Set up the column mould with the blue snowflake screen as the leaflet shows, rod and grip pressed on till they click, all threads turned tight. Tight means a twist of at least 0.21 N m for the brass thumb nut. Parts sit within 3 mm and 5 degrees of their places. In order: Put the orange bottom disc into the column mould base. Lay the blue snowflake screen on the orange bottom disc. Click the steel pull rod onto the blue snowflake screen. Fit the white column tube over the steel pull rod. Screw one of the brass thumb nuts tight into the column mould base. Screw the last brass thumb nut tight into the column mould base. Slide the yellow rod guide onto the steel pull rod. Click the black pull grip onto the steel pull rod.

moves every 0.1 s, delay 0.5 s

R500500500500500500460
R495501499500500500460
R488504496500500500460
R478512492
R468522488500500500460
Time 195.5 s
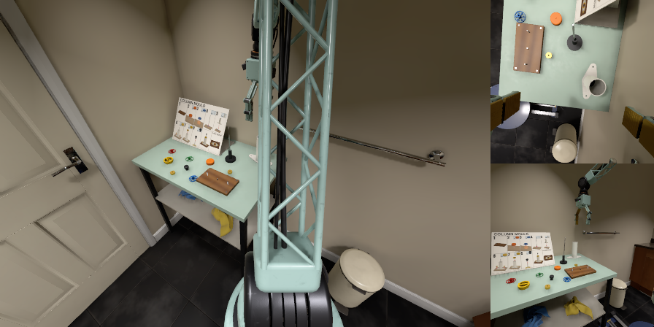C539 R517599470500600500552500585176e518462364

R461529488500500500460
R458532489500500500460
R457534492500500501460
R458535495500500501463
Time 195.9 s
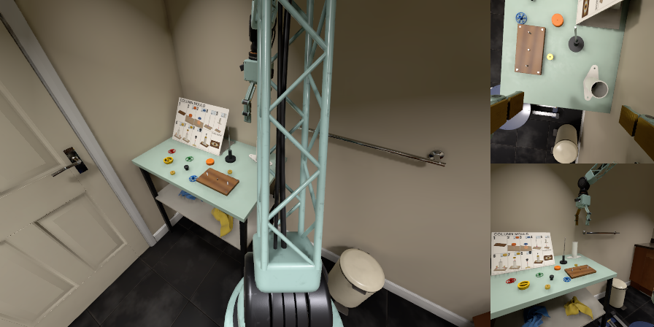C539 R512601468500600500552500585153e515462363

R459536498
R459536501
R460537505
R460538509
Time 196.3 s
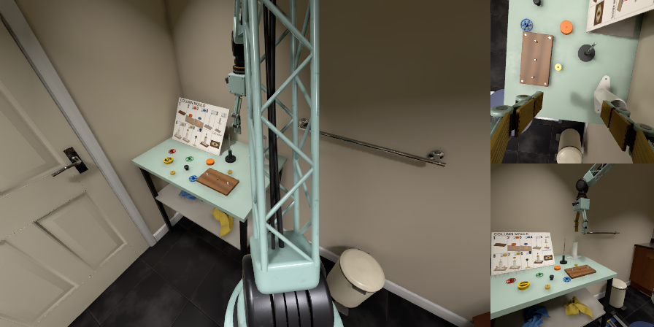C539 R495614463501600500552499585095e507464366

R461538513
R462538516
R464538519
R466538522
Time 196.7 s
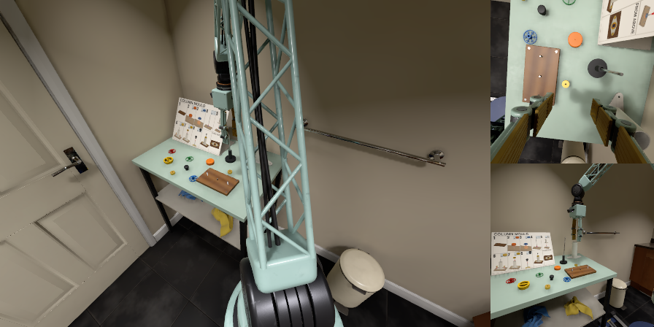C539 R477630464502600499553500585073e497471375

R468536523
R470535523
R475530521
R481526517
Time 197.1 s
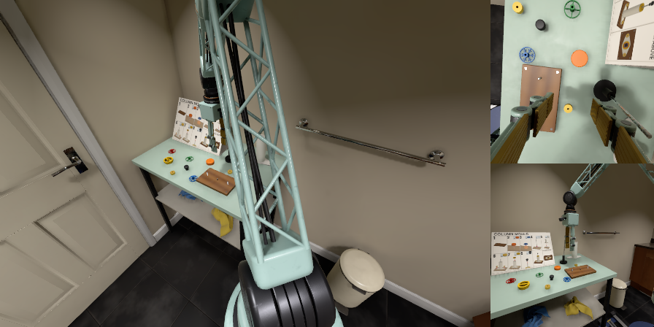C539 R461646470502600499552500585073e486482387

R489519512
R494513506
R499508502
R500503501
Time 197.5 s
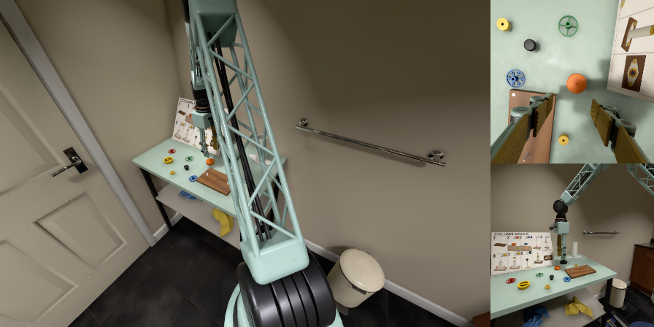C539 R448661479502600498552501585073e477496399

hold
hold
R500501500
R501507500
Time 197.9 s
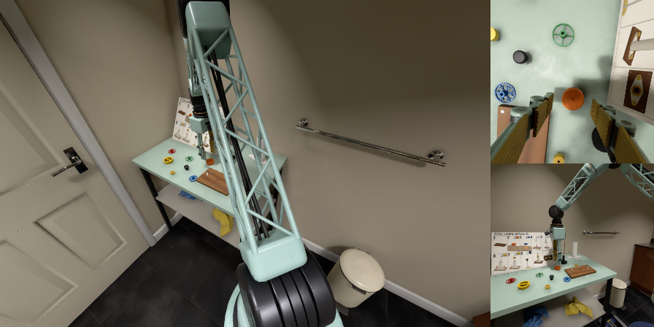C539 R445667482501600499552500585073e474501403

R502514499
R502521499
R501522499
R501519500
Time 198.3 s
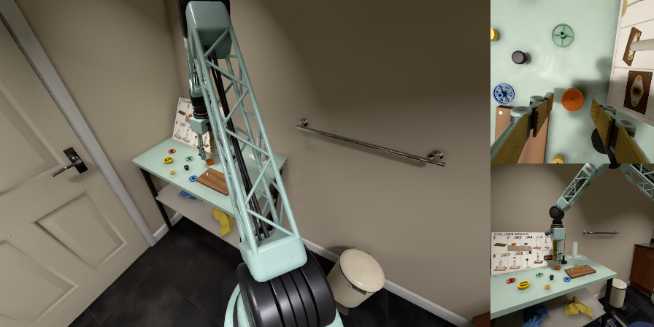C539 R445668482500600500552500585073e474501403

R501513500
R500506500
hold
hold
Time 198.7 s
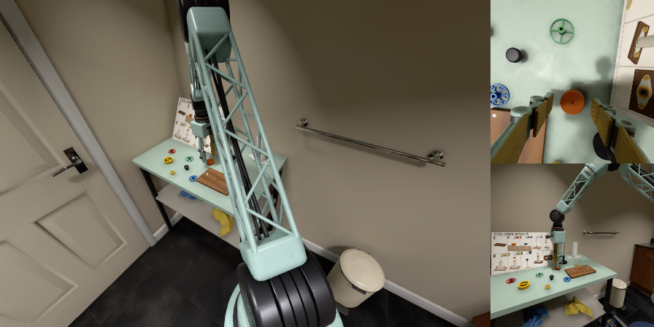C539 R445675481500600500552500585073e473505406

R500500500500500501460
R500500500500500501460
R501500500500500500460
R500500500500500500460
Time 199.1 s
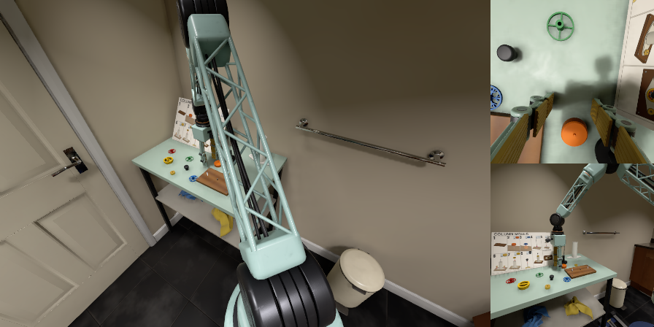C539 R445679482500600500552500585073e473507407

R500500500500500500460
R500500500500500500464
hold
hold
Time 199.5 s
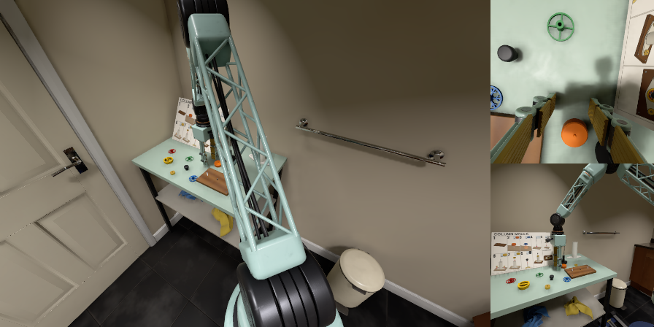C539 R445679482500600500552500585050e473507407

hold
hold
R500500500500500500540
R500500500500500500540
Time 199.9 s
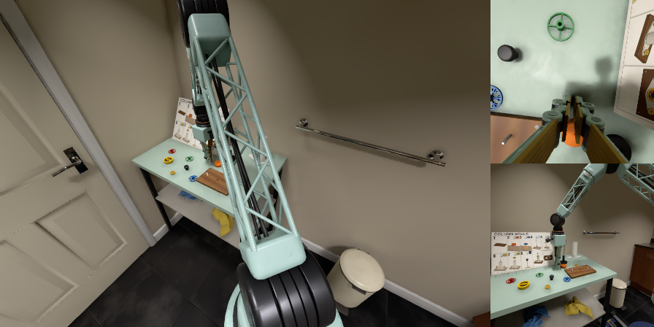C539 R445679482500600500552500585000e473507407

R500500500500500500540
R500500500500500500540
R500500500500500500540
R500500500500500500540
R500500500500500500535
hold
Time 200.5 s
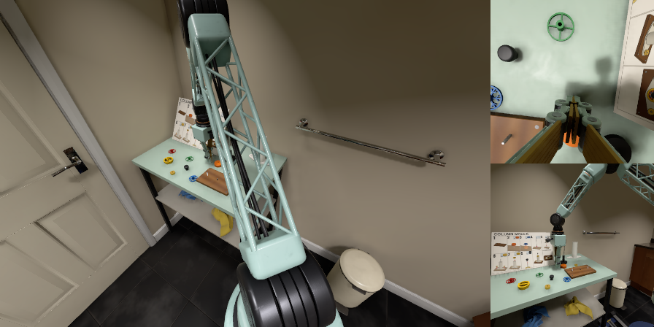C539 R445679482500600500552500585009e473507407

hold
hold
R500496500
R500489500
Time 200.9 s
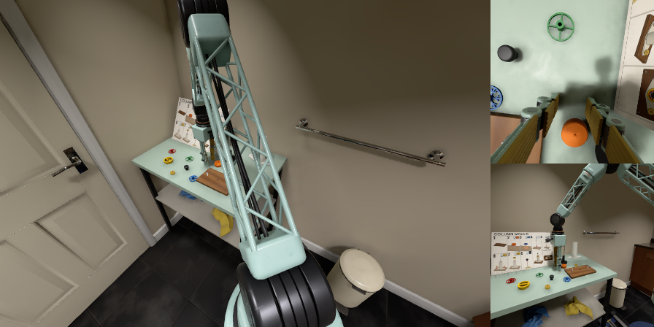C539 R445679482500600500552500585067e473507407

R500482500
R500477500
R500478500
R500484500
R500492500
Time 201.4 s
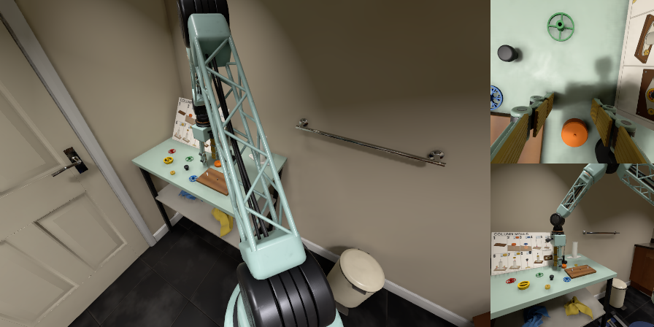C539 R445678482500600500552500585073e474506406

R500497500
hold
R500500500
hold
